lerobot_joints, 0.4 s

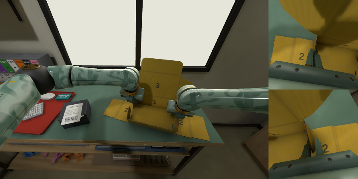R joints 115 24 -118 99 91 -70 102, 601 -106 20, 38 1 -92, 0 -100 -1, 14. L joints 106 30 -99 96 97 -87 93, 611 119 53, 34 -2 -94, -6 -100 0, 3. Torso joints 193. Base. Head 14 38. Camera 217 21 458, 76 19 -62, 24 -97 0
{"right_j1.pos": 115.4, "right_j2.pos": 24.4, "right_j3.pos": -117.5, "right_j4.pos": 98.6, "right_j5.pos": 91.3, "right_j6.pos": -70.5, "right_j7.pos": 101.7, "right_grip.pos": 12, "left_j1.pos": 106.3, "left_j2.pos": 30.1, "left_j3.pos": -98.6, "left_j4.pos": 96.5, "left_j5.pos": 96.9, "left_j6.pos": -87.0, "left_j7.pos": 92.5, "left_grip.pos": 2, "t1.pos": 192.9, "forward.pos": 0.0, "left.pos": 0.0, "turn_left.pos": 0.0, "pan.pos": 14.0, "tilt.pos": 38.0}

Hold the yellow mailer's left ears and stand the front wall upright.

{"right_j1.pos": 115.3, "right_j2.pos": 24.3, "right_j3.pos": -117.4, "right_j4.pos": 98.1, "right_j5.pos": 91.5, "right_j6.pos": -70.4, "right_j7.pos": 101.2, "right_grip.pos": 12, "left_j1.pos": 103.2, "left_j2.pos": 29.2, "left_j3.pos": -99.5, "left_j4.pos": 95.5, "left_j5.pos": 94.3, "left_j6.pos": -85.0, "left_j7.pos": 92.2, "left_grip.pos": 3, "t1.pos": 192.1, "forward.pos": 0.0, "left.pos": 0.0, "turn_left.pos": 0.0, "pan.pos": 14.0, "tilt.pos": 38.0}
